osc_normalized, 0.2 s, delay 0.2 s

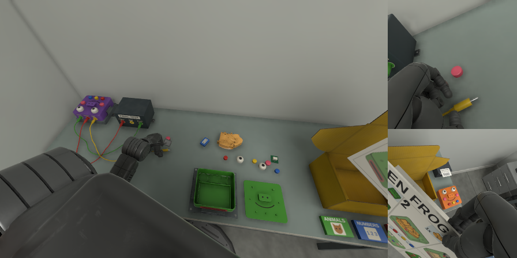R 318 -407 571, -19 12 -97, 84 -49 -23, 0, tips 16 40 124, 21 53 125, 5 51 124, -12 48 122, -27 51 108. L 313 359 14, 12 -17 -98, -81 -58 0, 11, tips 17 -28 106, 17 -66 108, 6 -44 74, -10 -40 66, -21 -39 60. Base. Head 30 52. Camera 55 36 663, 53 31 -79, 50 -87 0

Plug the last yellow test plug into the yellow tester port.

[0.000, 0.000, 0.000, 0.000, 0.000, 0.000, 1.00, 0.000, 0.000, 0.000, 0.000, 0.000, 0.000, 0.000, 0.000, 0.000, 0.000, 0.000, 0.000, 0.000, 0.000, 0.000, 0.002, -0.001, -0.024, 0.000, 0.000, 0.000, 0.76, 0.000, 0.000, 0.000, 0.000, 0.000, 0.000, 0.000, 0.000, 0.000, 0.000, 0.000, 0.000, 0.000, 0.000, 0.000, 0.000, 0.000, 0.000, 0.000, 0.000]
